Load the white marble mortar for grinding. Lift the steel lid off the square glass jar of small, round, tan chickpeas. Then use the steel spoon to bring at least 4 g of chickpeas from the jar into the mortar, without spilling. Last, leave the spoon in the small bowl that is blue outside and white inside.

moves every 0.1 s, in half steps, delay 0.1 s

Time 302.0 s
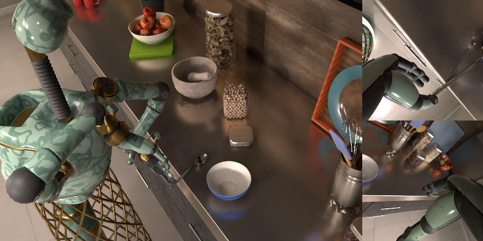C543 R458684405500600500597500475081t513490603i518589604m503590605e405644362 L460775462567500426491401492026t513480605i518442606m503441605e454715515

hold
hold
hold
L503498495501502498500
L506498490
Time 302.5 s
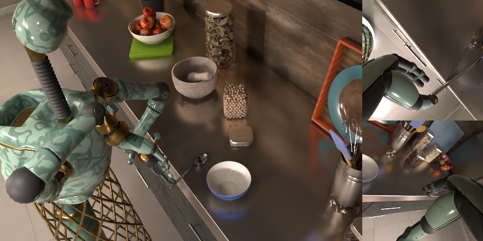C543 R458684405500600500597500475081t513490603i518589604m503590605e405644362 L460775461567500426491401492026t513480605i518442606m503441605e454715515

L508500486
L508500486
L507500488
L505500491
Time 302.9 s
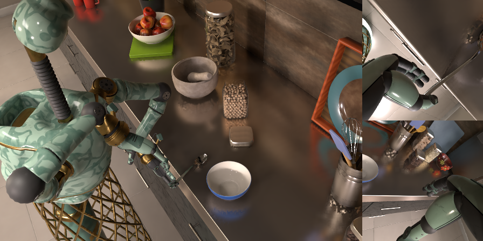C543 R458684405500600500597500475081t513490603i518589604m503590605e405644362 L462775459566500425491401492026t513480605i518442606m503441605e456714514

hold
L499498497
hold
hold
Lt500495500i500505500m500504500
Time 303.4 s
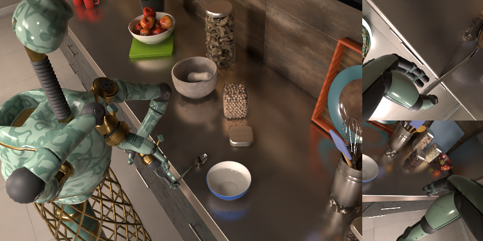C543 R458684405500600500597500475081t513490603i518589604m503590605e405644362 L463775458566500425491401492026t513480605i518442606m503441605e456714513

Lt500494500i500506500m500505500
Lt500494500i500507500m500505500
Lt500495500i500507500m500505500
Lt500495500i500507500m500505500
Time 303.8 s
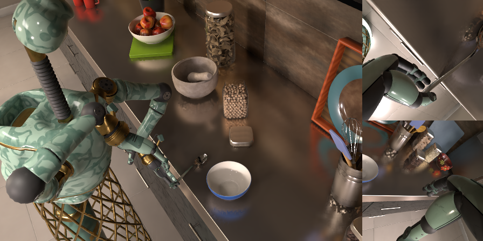C543 R458684405500600500597500475081t513490603i518589604m503590605e405644362 L463775458566500425491401492015t513474605i518448606m503446605e456714513

Lt500495500i500507500m500505500
Lt500495500i500507500m500506500
Lt500495500m500506500
Lt500494500i500504499m500506500
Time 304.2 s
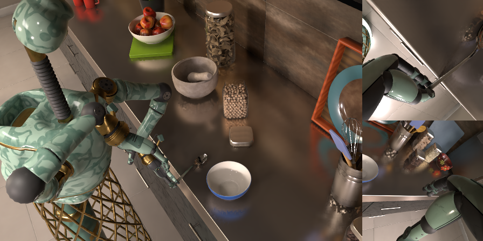C543 R458684405500600500597500475081t513490603i518589604m503590605e405644362 L463775458566500425491401492002t513469605i518455606m503453606e456714513

Lt501491496i499508497m500503498
Lt503473486i498519491m501507495
Lt506461473i497529483m501512492
Lt508458469i496531479m501514492
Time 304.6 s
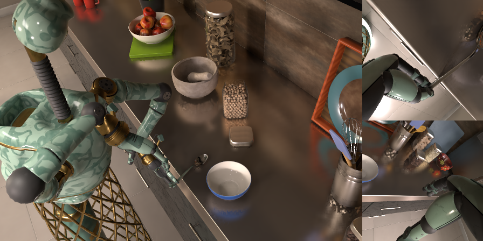C543 R458684404500600500597500475081t513490603i518589604m503590605e405644362 L463774458566500425491401492000t513466604i518458606m504456604e456714513

Li496532478m500514491
hold
Li496531479
Lm500514492e497500505
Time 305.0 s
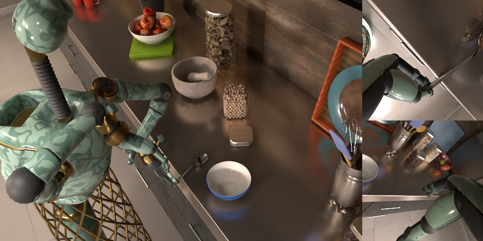C543 R458684404500600500597500475081t513490603i518589604m503590605e405644362 L463775458566500425491401492000t513465604i518458605m505456604e456714513

Le489502514
Le486502520
L499490502501502498500
L501478505
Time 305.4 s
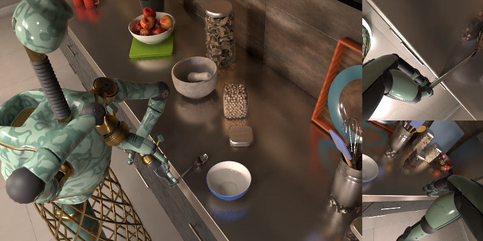C543 R458684404500600500597500475081t513490603i518589604m503590605e405644362 L463774458566500425491401492000t513465604i518458605m503456605e454715516

L513464513
L528454524
L539450535
L548448545
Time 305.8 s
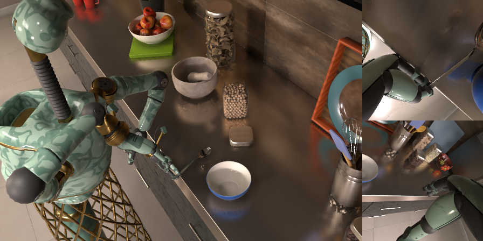C543 R458684404500600500597500475081t513490603i518589604m503590605e405644362 L467766462566500425491401491000t513465604i518458606m503456604e454707522

L554448549501500498500
L553448548e428448562
L542452539500498500500e420472552
L531454530502496501500e421492539
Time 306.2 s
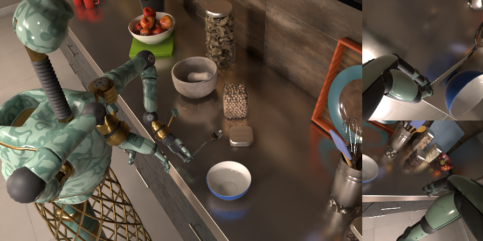C543 R458684405499600500597500475081t513490603i518589604m503590605e405644362 L479755472566501425491401491000t513465604i518458606m503456605e443693535

L525454524500494500500e425506527
L527448521497494501500e435510519
L529440522497492501500
L531436526499492502500
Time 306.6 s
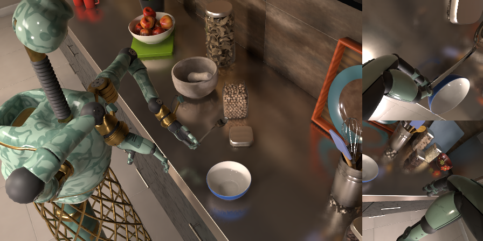C543 R458684404500600500597500475081t513490603i518589604m503590605e405644362 L486744478569501428492401492000t513465604i518458606m503456604e426693542

L534430532501490503500
L541416536501486503500
L544406539499484502500
L544402539498486503500
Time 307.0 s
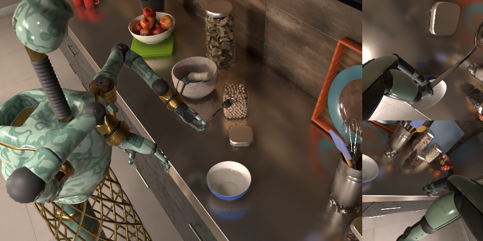C543 R458684405500600500597500475081t513490603i518589604m503590605e405644362 L495728486575503434496401491000t513465604i518458606m503456604e420688543

L544400539498486503500i496532478m501513492
L546402537498486503500
L548408541495482504500
L552416545491478506500
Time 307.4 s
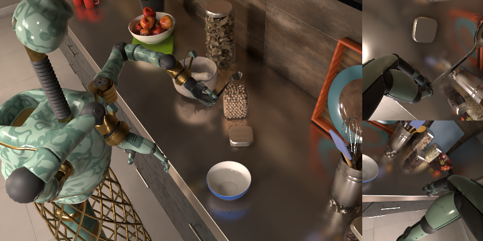C543 R458684405500600500597500475081t513490603i518589604m503590605e405644362 L506707495582505443501400492000t513465604i518458606m503456604e421687543

L553434548487474511500
L549454546481472512500
L544470543479472511500
L539484540479472511500
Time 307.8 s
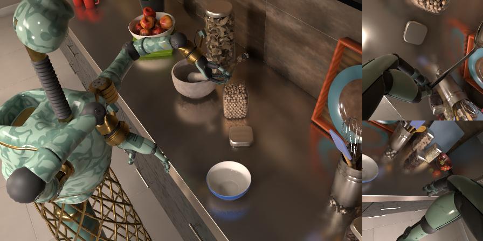C543 R458684405500600500597500475081t513490603i518589604m503590605e405644362 L518694506590507458510401505000t513465604i518458606m503456604e431686541

L534492537479472511500
L530496535479472511500
L528498531477474512500
L523500528473478510500
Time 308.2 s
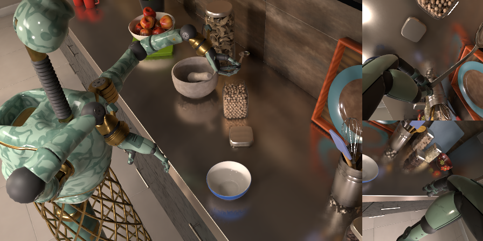C543 R458684405500600500597500475081t513490603i518589604m503590605e405644362 L526693515596511476516404524000t513465604i518458606m503456604e437684538

L515500525472480508500
L508500521472480508500
L501500517470482507500
L496500514467486504500
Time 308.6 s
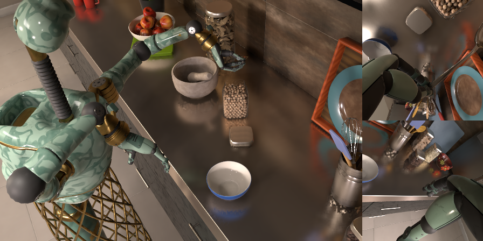C543 R458684405500600500597500475081t513490603i518589604m503590605e405644362 L530693521598514488518413547000t513465604i518458606m503456605e440684537

L488500512467488504500
L483500509466488503500
L482502506467490501500
L481502505467490501500
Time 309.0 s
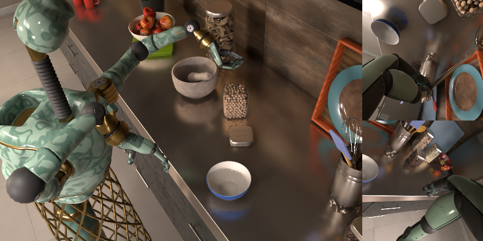C543 R458684405500600500597500475081t513490603i518589604m503590605e405644362 L528694524599514494514429569000t513465604i518458606m503456605e438685538

L482502503468492502500
L486500501474494501500
L488500500484496500500
hold
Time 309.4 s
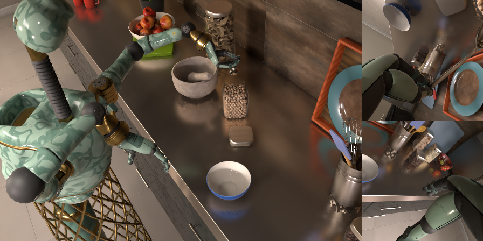C543 R458684405500600500597500475081t513490603i518589604m503590605e405644362 L526694525599513496511446583000t513465604i518458606m503456605e433686540

hold
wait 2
L497498498500500500500
L495498497
hold
